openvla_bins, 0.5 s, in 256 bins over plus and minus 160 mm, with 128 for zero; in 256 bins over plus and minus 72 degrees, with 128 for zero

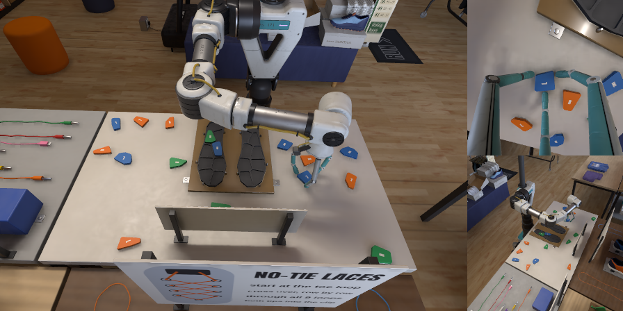R 245 71 877, -3 63 78, 13 -77 63, 54, tips 0 -34 200, 28 17 200, -29 17 200. Base. Camera 733, 3 -63 -78

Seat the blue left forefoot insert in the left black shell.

129 128 129 128 128 128 42 128 133 127 121 124 127 134 124 127 128 128 128
